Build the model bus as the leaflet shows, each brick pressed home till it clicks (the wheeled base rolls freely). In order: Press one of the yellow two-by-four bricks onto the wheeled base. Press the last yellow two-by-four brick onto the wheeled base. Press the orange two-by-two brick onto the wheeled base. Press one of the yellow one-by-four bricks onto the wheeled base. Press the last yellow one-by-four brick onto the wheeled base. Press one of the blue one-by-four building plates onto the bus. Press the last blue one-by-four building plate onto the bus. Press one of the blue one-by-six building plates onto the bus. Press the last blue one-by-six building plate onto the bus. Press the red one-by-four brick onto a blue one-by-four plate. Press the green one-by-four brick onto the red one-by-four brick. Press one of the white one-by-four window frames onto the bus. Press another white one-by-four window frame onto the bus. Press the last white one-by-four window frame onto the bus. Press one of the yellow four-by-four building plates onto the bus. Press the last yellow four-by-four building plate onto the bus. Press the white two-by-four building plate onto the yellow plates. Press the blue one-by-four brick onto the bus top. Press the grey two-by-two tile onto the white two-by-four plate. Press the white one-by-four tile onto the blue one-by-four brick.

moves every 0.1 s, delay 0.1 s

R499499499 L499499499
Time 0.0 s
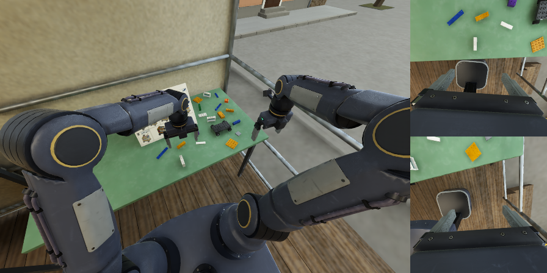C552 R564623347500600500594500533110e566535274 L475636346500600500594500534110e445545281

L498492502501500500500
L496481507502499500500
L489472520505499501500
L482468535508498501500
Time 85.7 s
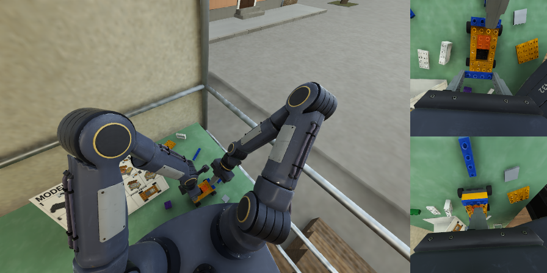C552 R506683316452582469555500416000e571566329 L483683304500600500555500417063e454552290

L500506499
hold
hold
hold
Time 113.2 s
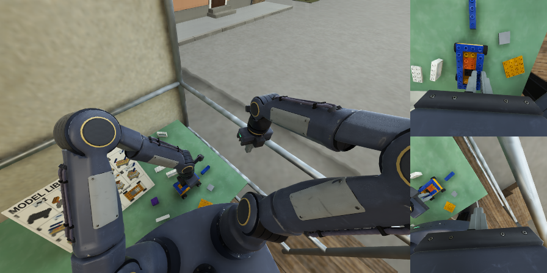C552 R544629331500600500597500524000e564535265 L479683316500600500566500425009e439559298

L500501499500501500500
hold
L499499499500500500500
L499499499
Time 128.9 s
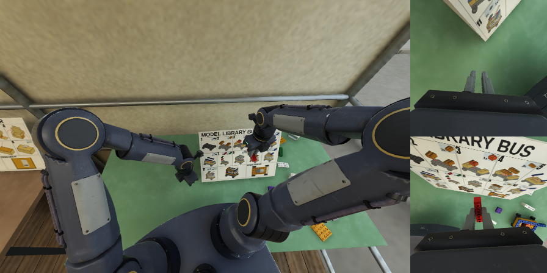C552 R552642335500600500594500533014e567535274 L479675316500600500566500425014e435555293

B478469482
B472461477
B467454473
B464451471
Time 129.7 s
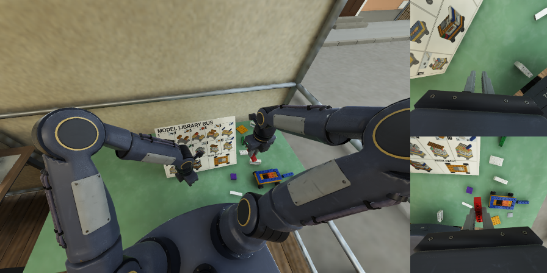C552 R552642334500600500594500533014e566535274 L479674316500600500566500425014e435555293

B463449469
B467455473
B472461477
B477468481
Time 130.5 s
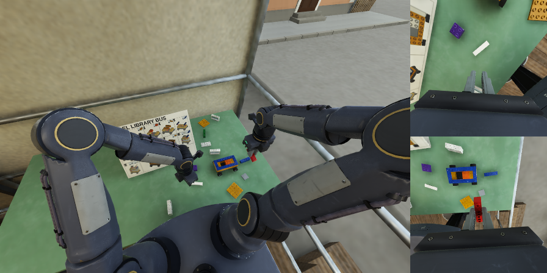C552 R551642335500600500594500533014e565535274 L478674317499600500566500425014e433555294

hold
hold
hold
hold
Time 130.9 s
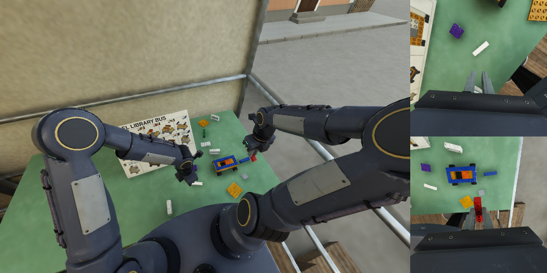C552 R552642335500600500594500533014e566535274 L479675317500600500566500425014e435555294

hold
R495503508497500499500 L502494502499493502500
R490509517494501498500 L506489505496486503486
R486525527490502496500 L512489510493477505500
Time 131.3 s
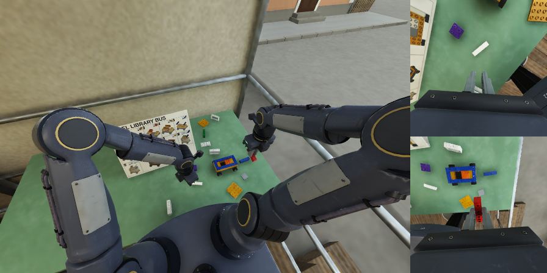C552 R552642336500600499594500533014e566535277 L479674317499600499569500427014e435555294

R484539530489502496500 L515492512491470506500
R484551530490501496500 L518494514489465506500
R487553524492501497500 L518497513489465505500
R490553516494501498500 L519498512488464503500
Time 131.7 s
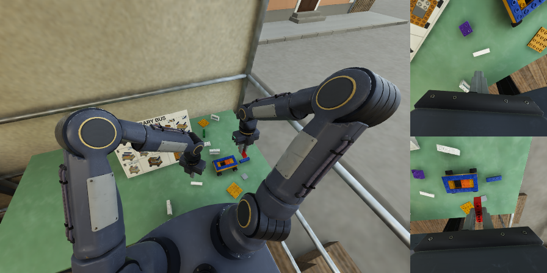C552 R545658348505598483595500531014e565545307 L485670322494599485592500461000e442559297

R493549510497501499500 L519499513488464501500
R496539505 L520501514487464499500
R498526502500500500500 L521502513488465498500
R500514500 L522503514488465496500
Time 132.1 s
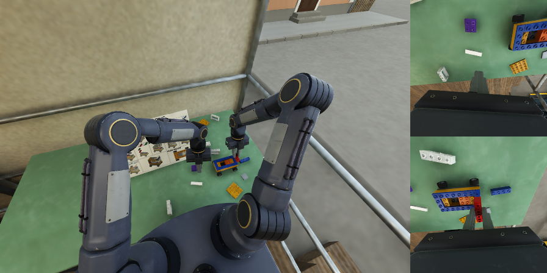C552 R542678353507597477595500530014e561558326 L494670328505594466599500513000e447567304

R500506499 L523503516489464494500e491523514
L523504517490465493500
L523505517491465492500
L524507519492464490500
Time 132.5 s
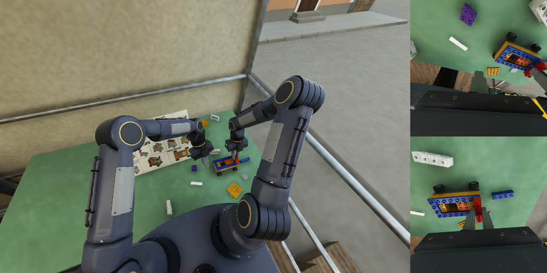C552 R542683354507597476595500530014e561561329 L503671335531586459579500561000e444576309

L523510519493464489500
L520512518495468489500
L517515516497473491500
L511517511499481494500
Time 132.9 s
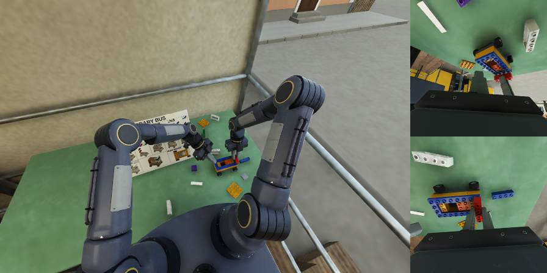C552 R542682354507597476595500530014e561561329 L513676343560575474539500592000e438583312

L506516505500490496500
L502510501500496498500
hold
hold
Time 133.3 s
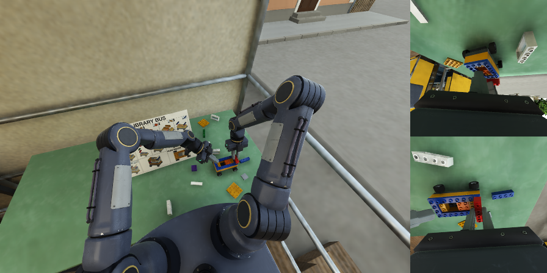C552 R542682354507597476595500530014e561561329 L517682347569571484522501598000e435588314

hold
L499500499
hold
hold
hold
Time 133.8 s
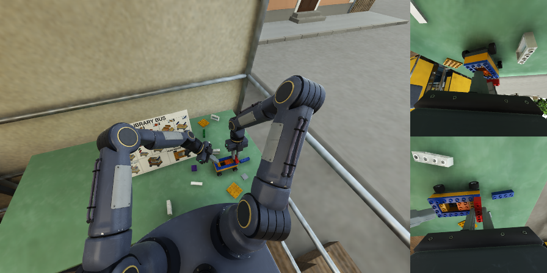C552 R542682354507597476595500530014e561561329 L517682347569571484522500598000e435589314

hold
R499499498 L499500498
R498499497500500499500 L498502498501501500500
R499500497 L498503499
R499501498 L499503499
R500501499 L499502499
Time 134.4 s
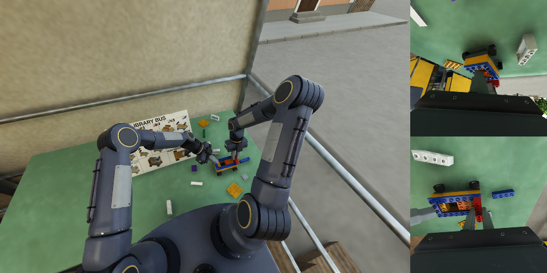C552 R542683353508597476595500530014e560561329 L516683347569571484522500597000e435589314

R500501499 L499502499
R500502499 L499502499
R499503499 L500502499
R499504499 L500502499
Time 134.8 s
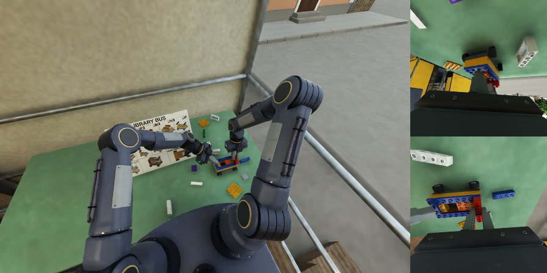C552 R542683353508597476595500530014e560561330 L516685347569571484523500597000e435590314

R500506499
R500506499500500500500
hold
hold
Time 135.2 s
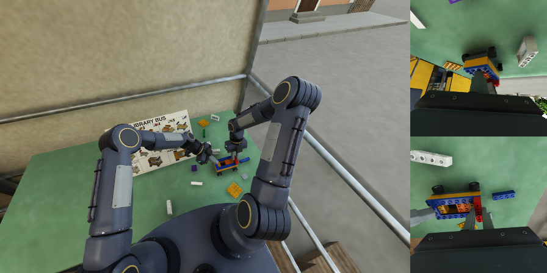C552 R542685353508597476595500530014e560562330 L516685347569571484523500597000e435591315

R499501499 L499501499500500500500
R499499499501500500510
R499499499501500500505
hold
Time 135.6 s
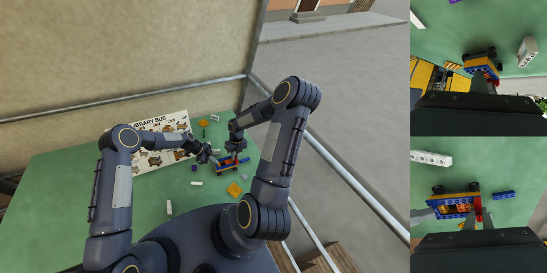C552 R542684353508597477595499530014e560562330 L516685347569570484523500597000e435591315

hold
hold
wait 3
R501499499
hold
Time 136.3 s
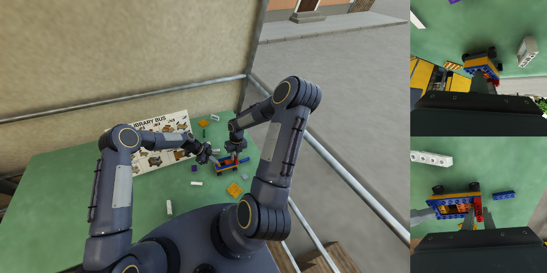C552 R542684353508597477595499530019e560562330 L516685347569570484523500597000e435591315

hold
hold
R498484500 L497488497500501501500
R495470504500501500509 L492474494501503503500
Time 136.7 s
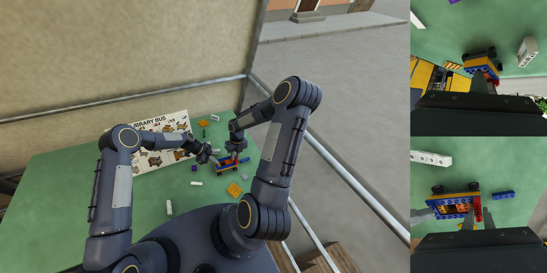C552 R542684353508597477595499530019e560562330 L516685347569570484523500597000e435591315

R484467518502503501500 L479463486502508506500
R473473534504505501500 L464462478503513511500
R464484545506506501500 L453465473505517514500
R461495549506507501500e482518521 L447470469507520515500e492455470
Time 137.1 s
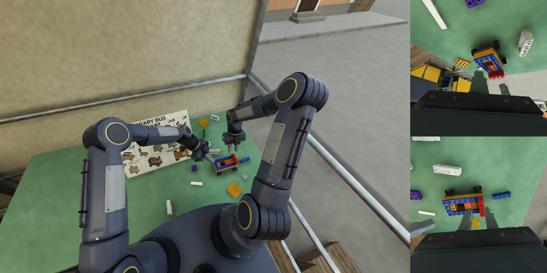C552 R536673361506598479597500526028e558557327 L508672342561577479533500594000e434576308

R461504550506507502500 L444476467508521516500e490459468
R462509551506507502500 L442479467509522516500
R462513549507507501500 L441483468511522515500
R463516548507507500500 L441486468512522515500
